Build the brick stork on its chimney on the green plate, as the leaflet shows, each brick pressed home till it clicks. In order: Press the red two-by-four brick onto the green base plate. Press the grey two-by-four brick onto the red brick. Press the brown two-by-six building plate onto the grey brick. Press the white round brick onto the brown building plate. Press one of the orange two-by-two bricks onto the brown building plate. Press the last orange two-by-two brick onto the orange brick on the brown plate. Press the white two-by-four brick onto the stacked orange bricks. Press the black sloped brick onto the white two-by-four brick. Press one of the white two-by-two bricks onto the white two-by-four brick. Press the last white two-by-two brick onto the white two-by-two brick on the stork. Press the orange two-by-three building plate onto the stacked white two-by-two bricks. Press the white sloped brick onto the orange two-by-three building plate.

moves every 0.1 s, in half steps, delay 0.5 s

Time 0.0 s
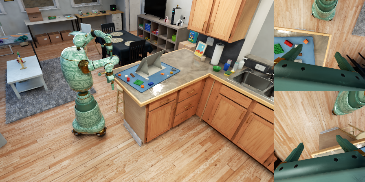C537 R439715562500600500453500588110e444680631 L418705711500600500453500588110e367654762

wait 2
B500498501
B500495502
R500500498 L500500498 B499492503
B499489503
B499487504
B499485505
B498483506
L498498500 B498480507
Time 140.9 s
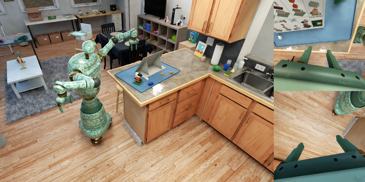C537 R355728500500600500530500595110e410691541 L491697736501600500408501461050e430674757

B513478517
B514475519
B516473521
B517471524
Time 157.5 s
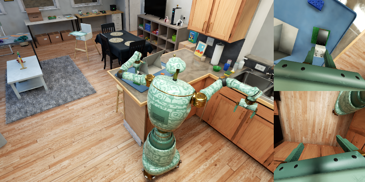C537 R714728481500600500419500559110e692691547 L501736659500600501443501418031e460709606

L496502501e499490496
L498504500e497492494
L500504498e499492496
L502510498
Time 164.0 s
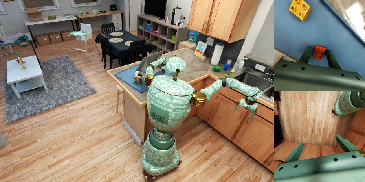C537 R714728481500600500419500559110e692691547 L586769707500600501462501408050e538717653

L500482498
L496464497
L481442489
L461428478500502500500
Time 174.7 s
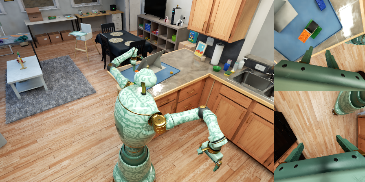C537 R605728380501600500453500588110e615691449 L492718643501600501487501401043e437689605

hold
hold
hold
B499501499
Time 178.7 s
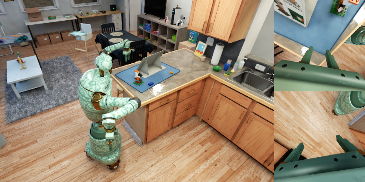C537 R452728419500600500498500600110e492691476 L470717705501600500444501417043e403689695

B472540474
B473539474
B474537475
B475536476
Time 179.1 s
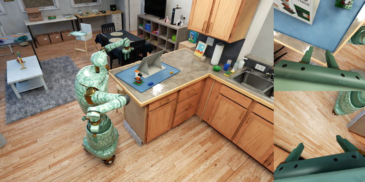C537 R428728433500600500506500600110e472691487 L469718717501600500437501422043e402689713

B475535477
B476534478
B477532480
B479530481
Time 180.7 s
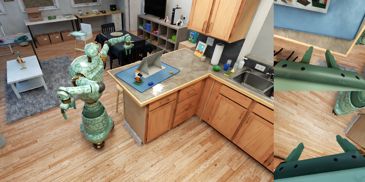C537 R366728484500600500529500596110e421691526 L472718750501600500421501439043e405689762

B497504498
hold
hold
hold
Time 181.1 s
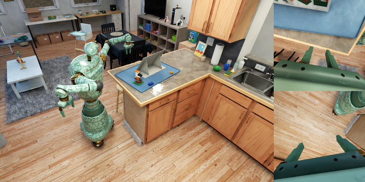C537 R361728489500600500531500595110e417691530 L473718753501600500420501441043e406689766

hold
hold
hold
hold
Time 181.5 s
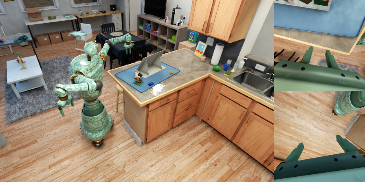C537 R360728490500600500531500595110e416691531 L473718754501600500419501441043e406689767

B497501497
B492503492
B487506486
B482509480
B477511474
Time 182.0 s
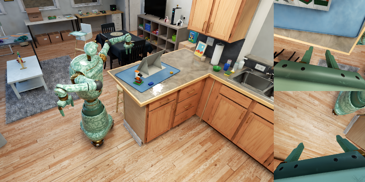C537 R360728490500600500531500595110e416691531 L473718754501600500419501441043e406689767

B473513470
B468515465
B464517460
B460519456
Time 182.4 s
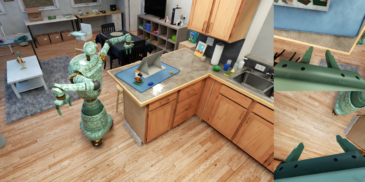C537 R350728494500600500535500594110e407691533 L473718753501600500417501444043e407689769

B457521452
B454523448
B451524445
B448525443
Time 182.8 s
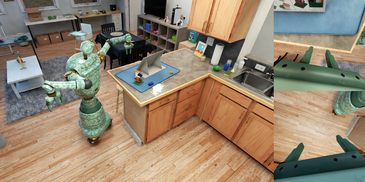C537 R320728508500600500546500589110e385691539 L473718750501600500411501454043e409689773

B446526441
B445528439
B445528438
B444528437
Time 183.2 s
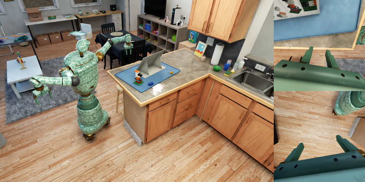C537 R289728528500600500558500582110e354691551 L474718747501600500406501467043e414689779

B443528437
B444529437
B445528438
B446527439
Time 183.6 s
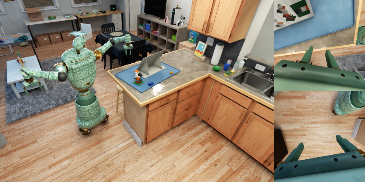C537 R252728562500600500572500570110e320691572 L473718744501600500401501485043e420689786

B447526441
B450525444
B452524447
B455522450
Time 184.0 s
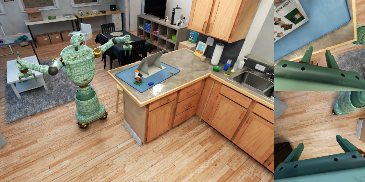C537 R217728608500600500585500553110e289691600 L472718739501600499400501506043e428689791

B458520454
B462518458
B466516462
B470514467
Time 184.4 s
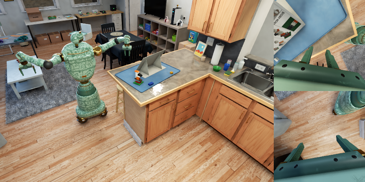C537 R199728645500600500592500540110e267691630 L470717736501600499402501520043e436689795

B475512472
B480510478
B484507483
B489504488
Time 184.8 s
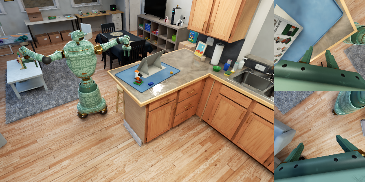C537 R188728678500600500596500528110e253691655 L469717734500600499406501533043e442689796

B495502494
hold
hold
hold
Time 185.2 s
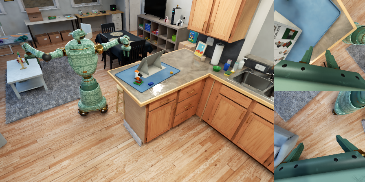C537 R183728698500600500598500521110e247691669 L468718733500600499408501540043e446689797

hold
hold
hold
hold
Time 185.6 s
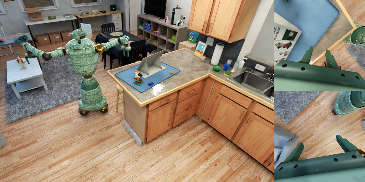C537 R183728699500600500598500520110e246691671 L468718733500600499409501540043e446689797

B499502500
B497506499
B493511498
B489517497
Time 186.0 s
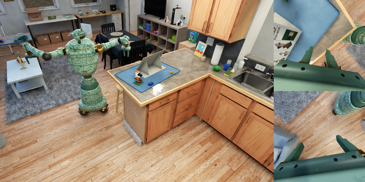C537 R183728699500600500598500520110e246691671 L468718733500600499409501540043e446689797

B486523496
B484528495
B481533494
B479536493
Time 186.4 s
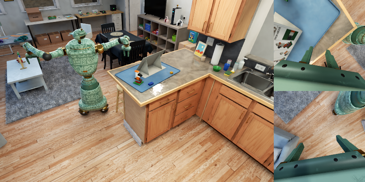C537 R185728702500600500598500520110e248691673 L470718734501600499409501541043e448689799

B478538493
B477540493
B476541493
B476541493
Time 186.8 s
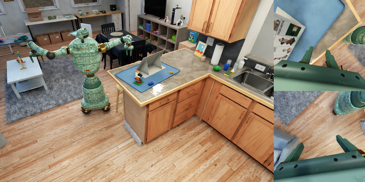C537 R194728712500600500598500518110e257691683 L479718741501600499409501542043e459689806

B477540493
B478538493
B479535493
B481532494
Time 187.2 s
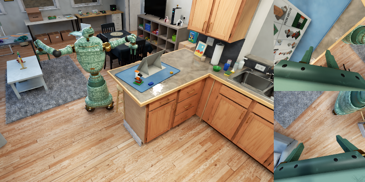C537 R209728730500600500599500516110e270691697 L495718751500600499410501544043e474689815

B483528495
B486523496
B490518497
B493513498
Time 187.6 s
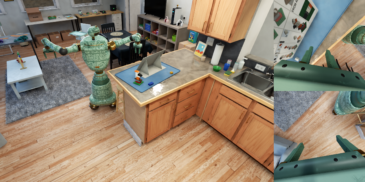C537 R221728743500600500599500514110e282691711 L507718759500600499411501546043e489689825

hold
hold
hold
hold
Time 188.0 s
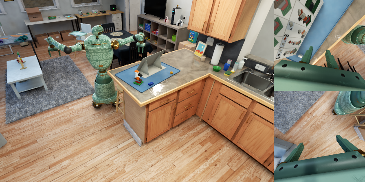C537 R230728752500600500599500513110e290691719 L516718765500600499412501547043e499689830

hold
hold
hold
L501500502
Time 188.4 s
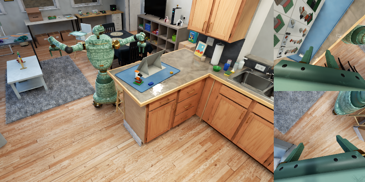C537 R230728753500600500599500513110e292691720 L517717765500600499412501547043e500689831

L509508505500498500500
L520516512500494500500
L527522517500476500500
L531524519500456500500
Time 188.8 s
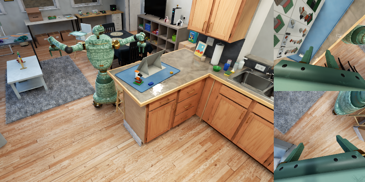C537 R231728753500600500599500513110e292691720 L517718765500600499412501547043e500689831

L536528520500436500500
L542534523500420500500e502524512
L547538526502414499500e502528512
L548538528502412499500e502526509
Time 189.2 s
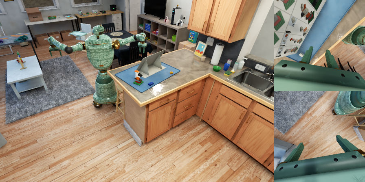C537 R231728753500600500599500513110e292691720 L521721768500600499407500536043e500690833

L547538526500412500500
L547538526500412500500
L548538528502412499500
L548538528502414499500e503522500
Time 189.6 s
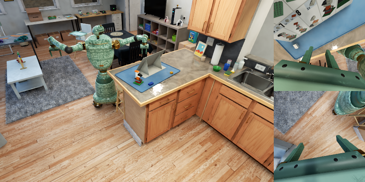C537 R231728753500600500599500513110e292691720 L529728772500600499401500486043e500694835

L548538528500414500500e505524496
L550538527500412500500e505522493
L548538528500412500500e503520495
L547538526500414500500e504518492
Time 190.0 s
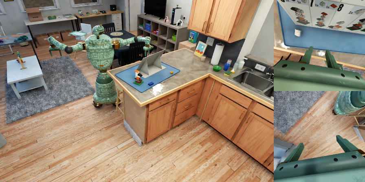C537 R231728753500600500599500513110e292691720 L540737778500600500431500428043e500698836

L547538526502414499500e504516489
L546536525502416499500e504516486
L542532523499432498500
L536528520499452498500
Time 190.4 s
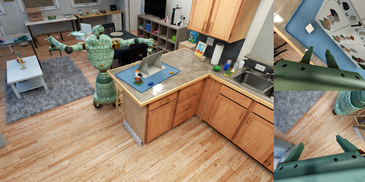C537 R231728753500600500599500513110e292691720 L550745784500600500489500401043e501703835

L531524519500474500500
L525520516502490499500
L515512509
L505504503
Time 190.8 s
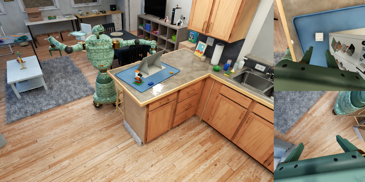C537 R231728753500600500599500513110e292692720 L560754790500600500546500411043e502707832

hold
hold
hold
hold
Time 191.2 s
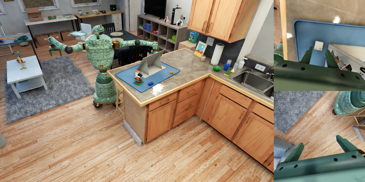C537 R231728753500600500599500513110e292691720 L565758793500600500557500418043e503707830

hold
L496510501
L491522502498500501500
L493534501
L496542501
L497536500501500502500
L498524501
